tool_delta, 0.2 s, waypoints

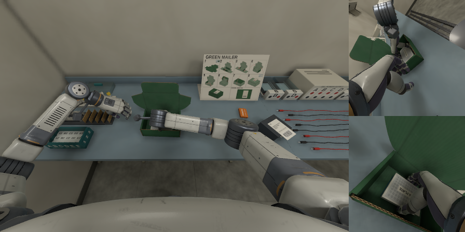R -77 603 412, 0 100 0, 4 0 100, 81, tips 15 0 124, 21 95 126, 4 96 125, -13 95 122, -28 92 108. L -274 508 393, 1 98 20, -100 0 4, 33, tips 15 -23 124, 21 -71 125, 4 -71 125, -13 -72 121, -27 -73 109. Base. Head 0 52. Camera 637, 0 79 62, 100 0 0

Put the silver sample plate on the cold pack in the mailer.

R500500499500500500485t498519500i500489501m501495500r500497500l500500501 L500500500500500500501t500500500i500500500m500499500r500501500l500500500 B500500500 E499500
